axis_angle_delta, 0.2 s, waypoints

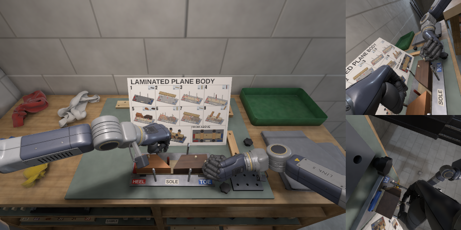R 403 -112 97, 59 74 -34, -78 62 0, 0, tips 18 35 106, 19 53 108, 6 44 67, -10 42 60, -21 40 55. L 429 29 143, 7 -16 -99, -61 78 -16, 0, tips 21 -44 80, 17 -48 125, 6 -43 74, -10 -41 66, -22 -39 60. Base. Head 0 46. Camera 114 -1 645, 69 0 -72, 0 -100 0

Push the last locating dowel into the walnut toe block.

right position: 0.0 0.0 -0.4; thumb: -0.1 0.2 -0.1; index: 0.0 -0.3 -0.2; middle: 0.0 0.0 0.0; ring: 0.0 0.0 0.0; little: 0.0 0.0 0.0
left rotation: -1.00 -0.05 -0.02 0.1; thumb: 0.1 0.0 0.1; index: 0.0 0.0 0.0; middle: 0.0 0.0 0.0; ring: 0.0 0.0 0.0; little: 0.0 0.0 0.0
base: 0.0 0.0 0.0
